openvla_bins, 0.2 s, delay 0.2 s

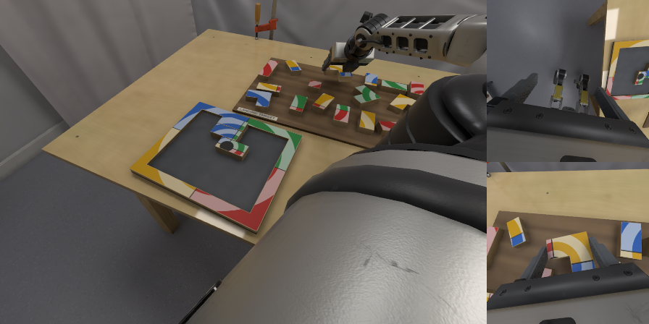R 318 -319 712, 4 -5 100, 100 4 -4, 78. L -327 7 149, 0 62 78, 70 -56 45, 110. Base. Head -46 52. Camera 1189, 0 -62 -78

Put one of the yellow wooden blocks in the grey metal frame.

93 148 109 127 92 84 158 128 128 128 128 128 128 255 128 128 128 128 128
